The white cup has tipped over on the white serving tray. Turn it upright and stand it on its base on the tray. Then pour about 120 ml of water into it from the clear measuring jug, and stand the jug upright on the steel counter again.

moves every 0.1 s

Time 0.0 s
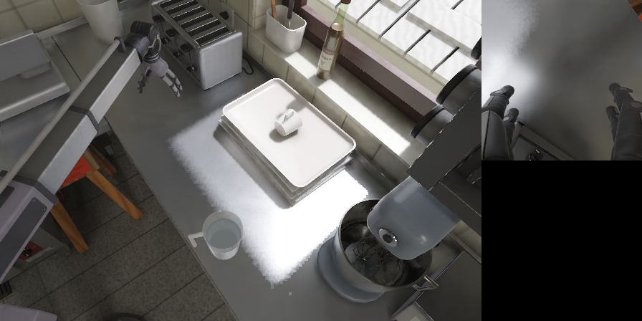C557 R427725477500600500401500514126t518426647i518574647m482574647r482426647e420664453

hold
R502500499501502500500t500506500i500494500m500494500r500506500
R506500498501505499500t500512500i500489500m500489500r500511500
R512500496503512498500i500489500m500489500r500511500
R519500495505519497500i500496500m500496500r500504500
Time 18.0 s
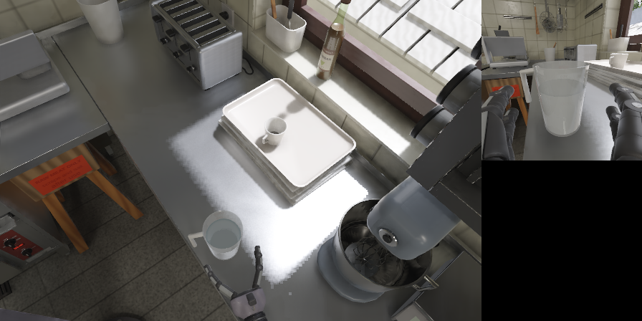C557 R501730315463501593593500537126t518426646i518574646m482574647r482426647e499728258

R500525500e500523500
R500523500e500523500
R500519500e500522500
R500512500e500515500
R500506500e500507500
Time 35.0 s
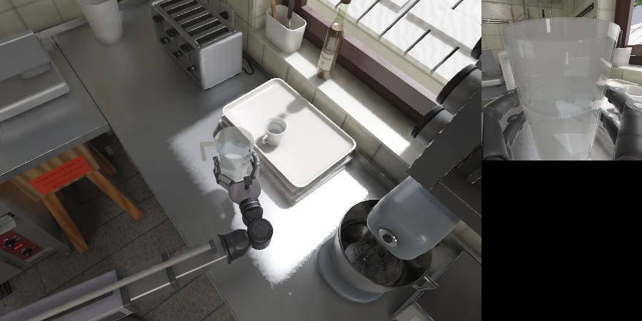C557 R500708384468499595595502532095t518445647i518557647m482554647r482448647e496708316

R493499448501493498500
R494499447500494499500
R494500448500494500500
R494499448500494500500
R495499449500494500500
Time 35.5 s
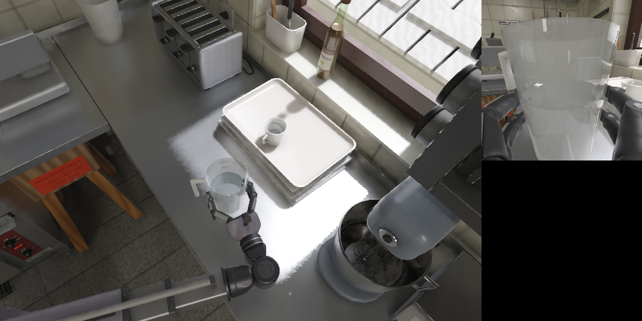C557 R496708357458500591591500542095t518445647i518557647m482554647r482448647e497708294

R496499453500494500500
R496500460499495500500
R497500468499496501500
R498499476500497501500
R499499484500498500500
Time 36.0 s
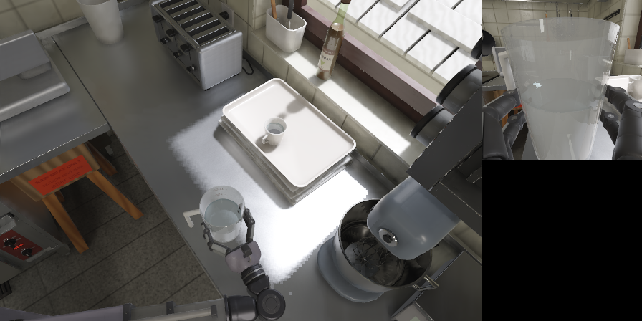C557 R494708337451500587587500549095t518445647i518557647m482554647r482448647e499708279

R499499490
hold
hold
hold
R500501500
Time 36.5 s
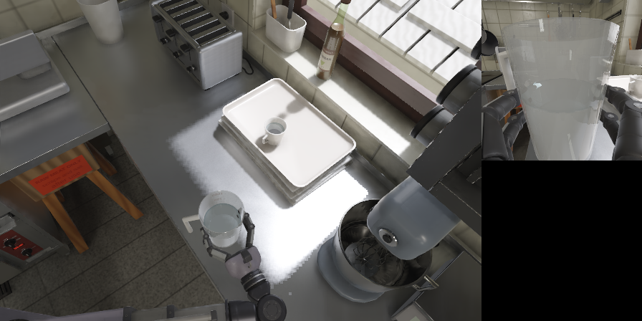C557 R494708334451500587587500549095t518445647i518557647m482554647r482448647e499708277

R500506499e501507500
R500513500e501514500
R500521500e501520500
R500526500e500522500
R499527500e500523500
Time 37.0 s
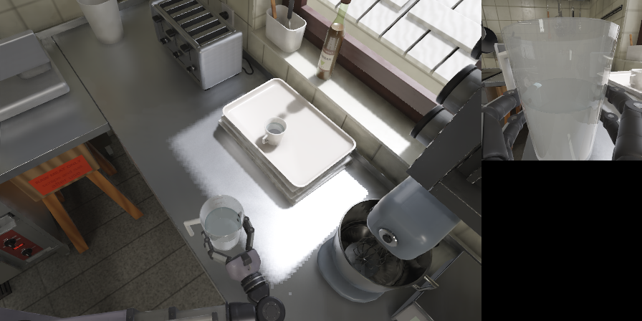C557 R494716334451501587587500549095t518445647i518557647m482554647r482448647e499716277

R499526500e500523500
R500525500e501522500
R500525499e501523500
R500525499e501523500
R499525500e500523500
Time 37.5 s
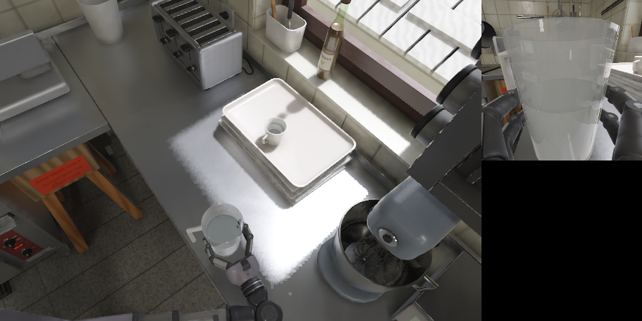C557 R494729334451501587587500549095t518445647i518557647m482554647r482448647e499728277

R500526500e501523501
R500524500e501523501
R500520500e501523500
R499513500e500518500
Re500508500
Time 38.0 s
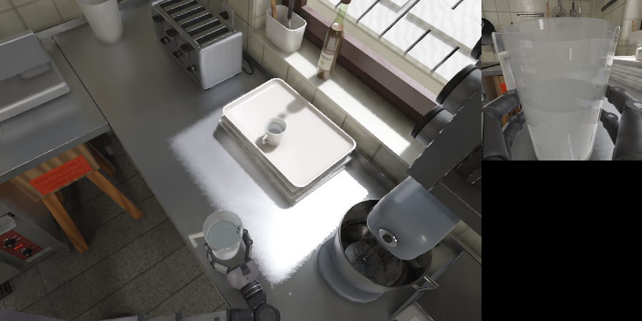C557 R494740334451500587587500549095t518445647i518557647m482554647r482448647e499740277

hold
hold
hold
R500499500500500500500
hold
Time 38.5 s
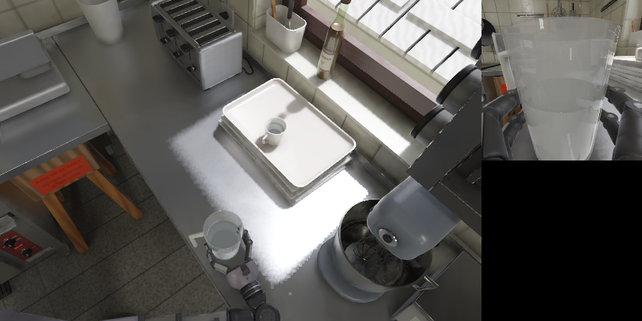C557 R494740334451499587587500549095t518445647i518557647m482554647r482448647e499740277

hold
hold
hold
hold
hold
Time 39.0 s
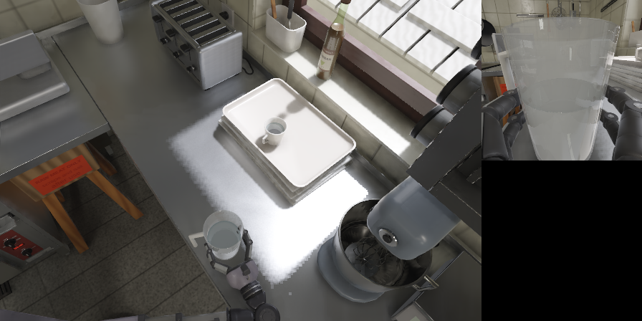C557 R494740334451499587587500549095t518445647i518557647m482554647r482448647e499740277

hold
R500500500t500530498i500456495m500456493r500541494
Rt500514501i500480501m500479500r500519500
Rt500499500i500500501m500500501r500500501
Rt500499500i500501500m500501500r500499500
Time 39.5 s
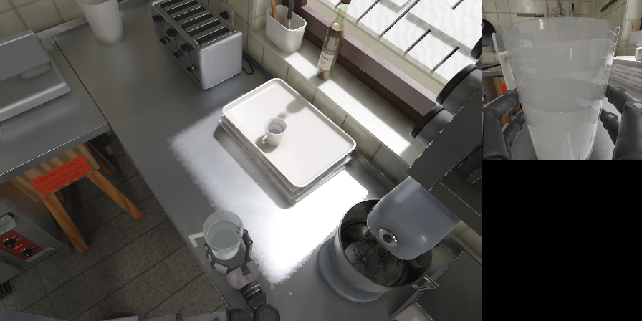C557 R494740334451499587587500549097t518444647i518558647m482555647r482447647e499740277

Rt500499500i500501500m500501500r500499500
Rt500499500i500501500m500501500r500498500
Rt500497500i500503500m500503500r500497500
Rt500491500i500509500m500509500r500490500
Rt500493500i500507500m500507500
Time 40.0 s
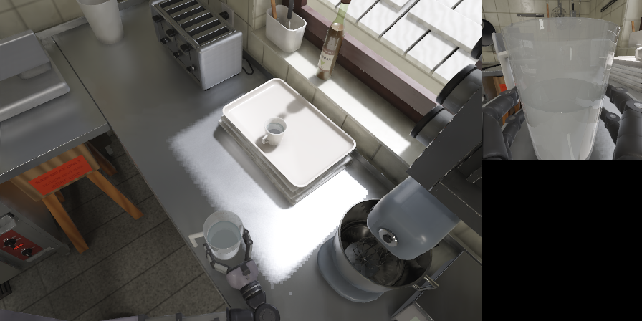C557 R494740334451499587587500549107t518439647i518562647m482559647r482442647e499740277

Rt500496500i500503500
Rt500501500i500497500m500500499r500499500
R501500497t500496500i500503500m500505500r500495500
R503501493500501500500t500491500i500508500m500510500r500490500
R507501486500503500500m500510500
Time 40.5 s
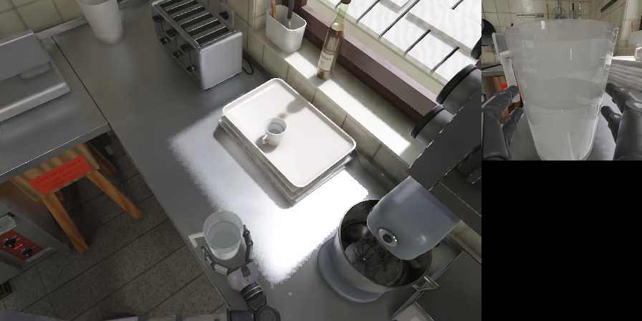C557 R495740333451500587587500549122t518431647i518569647m482569647r482431647e500740276

R510501478500505500500
R512501469500506500500i500501500
R512500464500507500500
R511500460500508500500
R509500460500508500500
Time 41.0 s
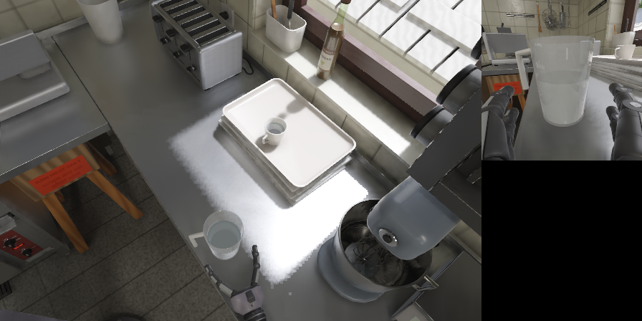C557 R501740317462500592592500538126t518426647i518574647m482574647r482426647e499740259

R506500465500507500500
R504500472500506500500
R502500480500504500500
R501500487500503500500
R500500493
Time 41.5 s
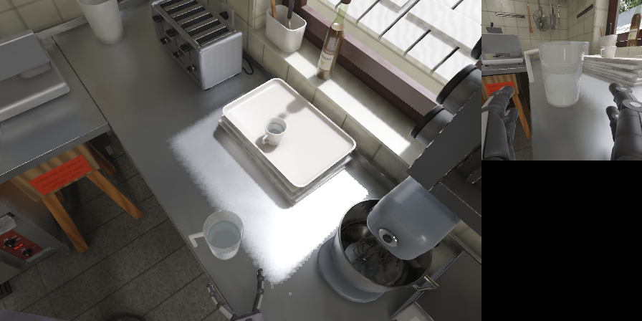C557 R503740303471500596596500529126t518426647i518574647m482574647r482426647e496740246

hold
hold
hold
hold
hold
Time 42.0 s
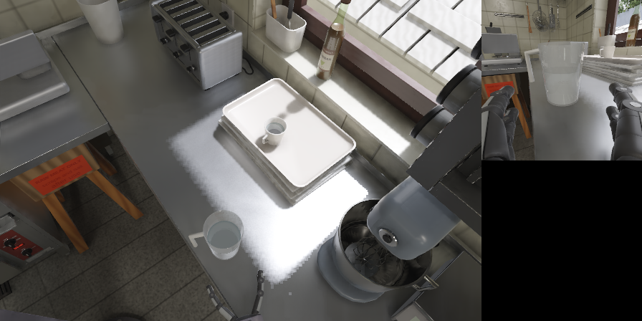C557 R503740303471500596596500529126t518426647i518574647m482574647r482426647e496740246

hold
hold
hold
hold
hold
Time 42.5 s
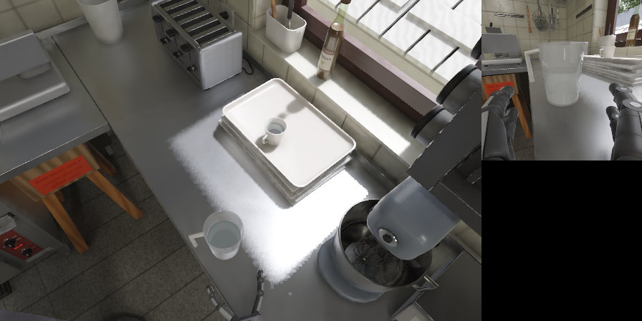C557 R503740303471500596596500529126t518426647i518574647m482574647r482426647e496740246

hold
hold
hold
hold
hold
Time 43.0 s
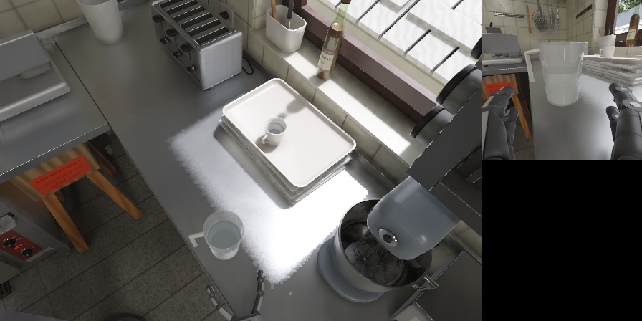C557 R503740303471500596596500529126t518426647i518574647m482574647r482426647e496740246

hold
hold
hold
hold
hold
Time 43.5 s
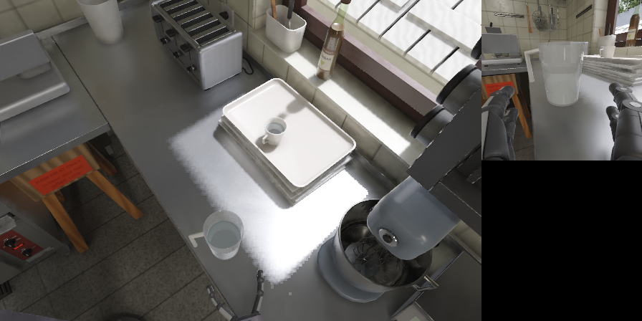C557 R503740303471500596596500529126t518426647i518574647m482574647r482426647e496740246

done
